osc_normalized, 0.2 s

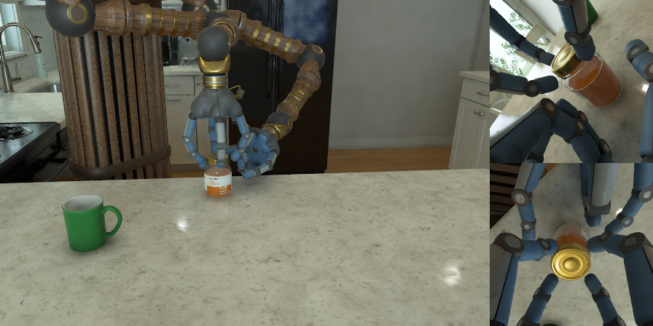R 506 -112 108, 1 0 -100, 79 -61 1, 64, tips 0 -40 179, 44 0 179, 0 44 179, -43 0 179. L 534 -65 60, 21 -95 -23, -98 -22 0, 119, tips 0 107 179, -26 0 113, 0 -32 179, 16 0 147. Camera 1245 -858 468, -61 71 -34, 76 65 0

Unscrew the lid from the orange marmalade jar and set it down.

[0.000, 0.000, 0.000, 0.000, 0.000, 0.000, 0.39, 0.000, -0.015, 0.001, -0.019, 0.000, 0.000, 0.000, -0.019, 0.000, 0.019, 0.000, 0.000, 0.019, -0.089, -0.036, -0.005, 0.001, 0.008, -0.22, 0.000, 0.000, 0.000, 0.000, 0.000, 0.000, 0.000, 0.000, 0.000, 0.000, 0.000, 0.000]
